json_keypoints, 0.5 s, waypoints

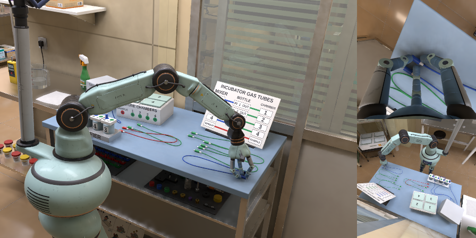R 380 -582 19, 1 -26 -97, 0 97 -26, 20, tips 0 -18 146, 15 9 146, -15 9 146. Base. Camera -963 -969 897, 80 43 -42, 49 -87 5
{"arm": {"points": [379.5, -551.1, 135.2, 380.2, -601.6, 24.5, 380.1, -563.3, 14.2], "thumb": [0.0, -17.9, 146.5], "index": [15.5, 8.8, 146.2], "middle": [-15.4, 9.0, 146.4]}, "base": [0.0, 0.0, 0.000]}

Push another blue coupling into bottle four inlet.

{"arm": {"points": [378.7, -554.8, 131.1, 379.3, -605.1, 20.3, 379.1, -566.2, 10.0], "thumb": [0.0, -18.2, 146.8], "index": [15.8, 8.9, 146.4], "middle": [-15.8, 9.1, 146.6]}}
